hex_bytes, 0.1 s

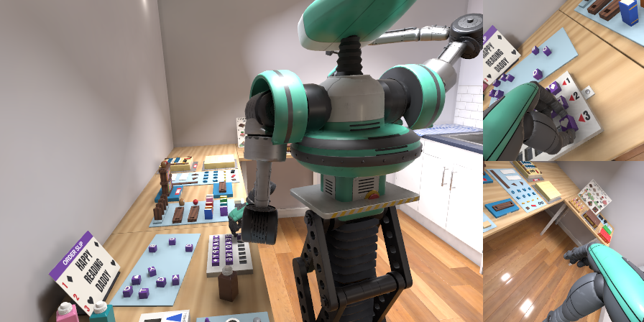R 381 79 1283, 0 100 0, -30 0 95, 96, tips 15 -12 123, 21 106 124, 4 106 125, -13 107 122, -28 104 102. L -37 567 1071, 0 100 0, 100 0 4, 9, tips 15 -29 124, 15 -63 125, 7 -44 63, -10 -42 56, -22 -42 51. Base. Camera 606, -1 25 97, 100 5 0

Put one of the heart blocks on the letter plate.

800800800800800800000800800800800800800800800800800800800800800800800800800800800800FFF800800800800800800800800800800800800800800800800800800
